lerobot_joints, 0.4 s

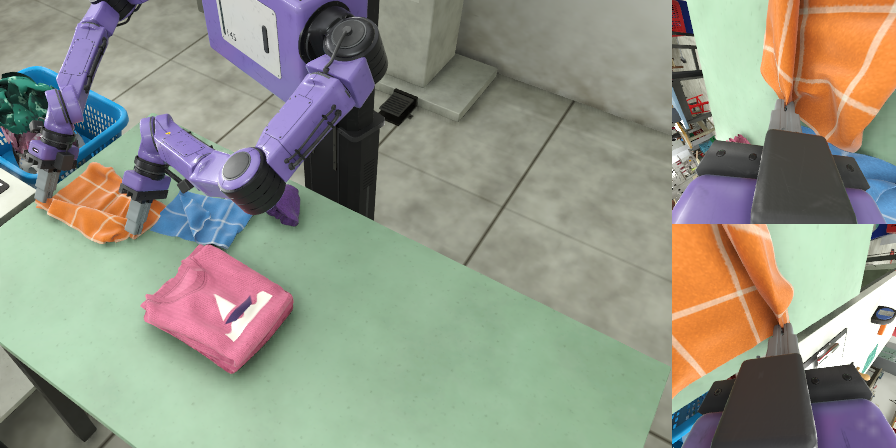R joints 36 55 120 104 -131 -56 -36, 573 -225 823, 61 17 -78, 75 21 63, 2. L joints 69 12 74 99 -116 -108 59, 471 -9 823, 61 17 -78, -75 -20 -63, 2. Torso joints 783. Base. Camera 720 919 1835, -43 -48 -76, -74 67 0
{"right_j1.pos": 36.1, "right_j2.pos": 54.7, "right_j3.pos": 119.7, "right_j4.pos": 103.8, "right_j5.pos": -130.6, "right_j6.pos": -55.8, "right_j7.pos": -36.2, "right_grip.pos": 2, "left_j1.pos": 68.8, "left_j2.pos": 11.8, "left_j3.pos": 74.2, "left_j4.pos": 98.8, "left_j5.pos": -116.3, "left_j6.pos": -108.4, "left_j7.pos": 58.6, "left_grip.pos": 2, "t1.pos": 782.8, "forward.pos": 0.0, "left.pos": 0.0, "turn_left.pos": 0.0}

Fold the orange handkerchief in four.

{"right_j1.pos": 41.7, "right_j2.pos": 50.4, "right_j3.pos": 118.1, "right_j4.pos": 97.9, "right_j5.pos": -119.4, "right_j6.pos": -64.2, "right_j7.pos": -39.7, "right_grip.pos": 0, "left_j1.pos": 69.9, "left_j2.pos": 14.0, "left_j3.pos": 76.9, "left_j4.pos": 96.8, "left_j5.pos": -111.7, "left_j6.pos": -101.5, "left_j7.pos": 50.4, "left_grip.pos": 0, "t1.pos": 782.7, "forward.pos": 0.0, "left.pos": 0.0, "turn_left.pos": 0.0}
